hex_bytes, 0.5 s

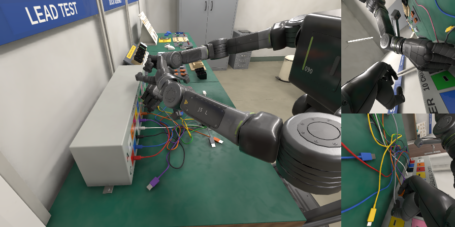R -102 398 622, -59 81 -3, 4 0 -100, 8, tips 18 29 105, 18 62 108, 7 43 73, -10 40 66, -22 40 59. L -112 223 598, -91 -2 42, -41 22 -88, 10, tips 17 -29 107, 17 -65 108, 6 -43 74, -10 -40 66, -22 -39 59. Base. Camera 431, -1 56 83, 100 2 0

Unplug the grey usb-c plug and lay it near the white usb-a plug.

8047A57048738458A9DCD8048217EC8008008008008008008008008008008008008037FA804800800800E49800800800800800800800800800800800800800800800800800800
